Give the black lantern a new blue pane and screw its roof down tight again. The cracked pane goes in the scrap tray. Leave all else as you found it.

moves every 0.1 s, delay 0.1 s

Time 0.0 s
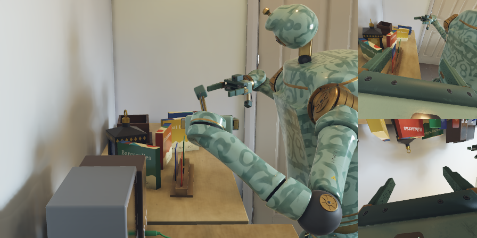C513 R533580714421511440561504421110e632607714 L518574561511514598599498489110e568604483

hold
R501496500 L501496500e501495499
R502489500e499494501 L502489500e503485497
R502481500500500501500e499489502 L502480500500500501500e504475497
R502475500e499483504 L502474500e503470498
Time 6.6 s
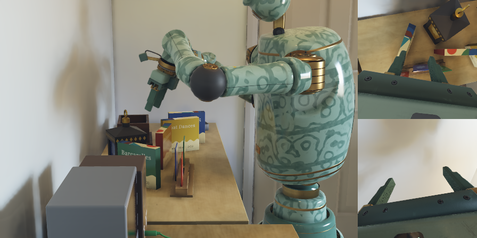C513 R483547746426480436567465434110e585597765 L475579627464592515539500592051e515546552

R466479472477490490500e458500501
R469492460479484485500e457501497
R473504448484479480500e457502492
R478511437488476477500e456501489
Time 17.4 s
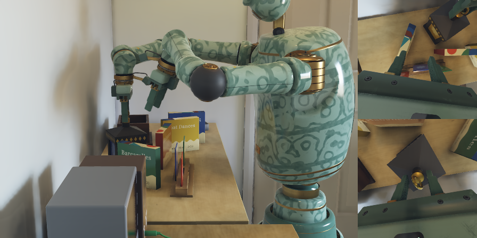C513 R448597668500600500490500400040e498537720 L475579627464592515540500592051e515546552

R501499500500560500500
R500499500501560499500
R500499500501560499500
R501500500500559500500
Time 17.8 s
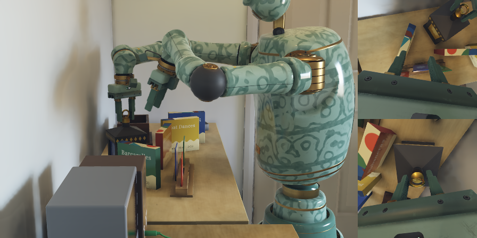C513 R448597668500600500417500444040e497539721 L475579627464592515540500592051e515546552

R501500500500560500500e500511502
R500499500500560500500
R501499500500559499500
R501499500500560499500
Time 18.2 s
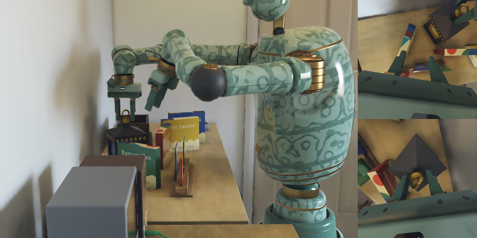C513 R448597668499600500404499529040e497543721 L475579627464592515540500592051e515546552

R500500500500556500500
R500500500500535500500
hold
R501499500500502500500
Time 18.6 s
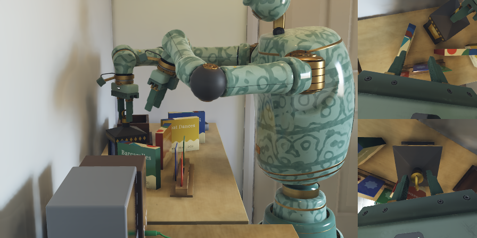C513 R448597668499600500440500580040e497546721 L475579627464592515540500592051e515546552

hold
hold
R500499500500475500484
R500499500500451500500
R501500500500442500500
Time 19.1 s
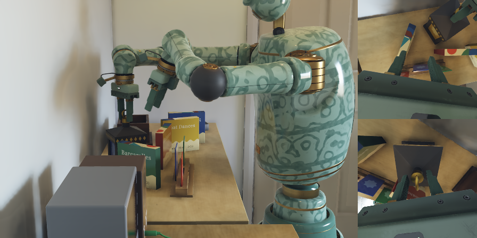C513 R448597668500600500423500564027e497544721 L475579627464592515539500592051e515546552

R501500501500441501500
R501500501500440501500
R500500501500440501497
R500500501500441501500
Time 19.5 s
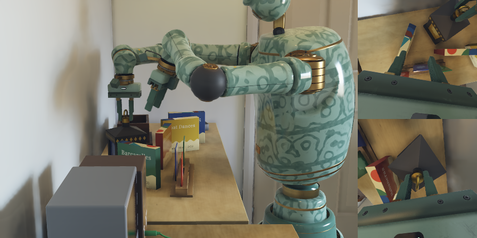C513 R448597668500600500400500494027e497542721 L475579627464592515539500592051e515546552

R500500501500441501500
R500500501500441501500
R500500501499441501500
R500500501499441501500
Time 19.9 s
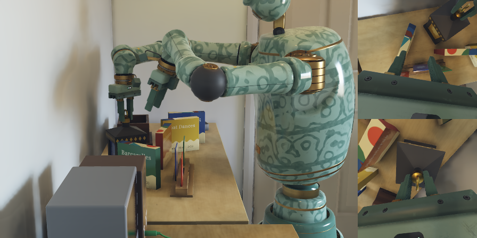C513 R448597668500600500441500419027e497538720 L475579627464592515540500592051e515546552

R500500501499441501500
R500500500499441501500
R500500500499440501500
R500500500499440501500
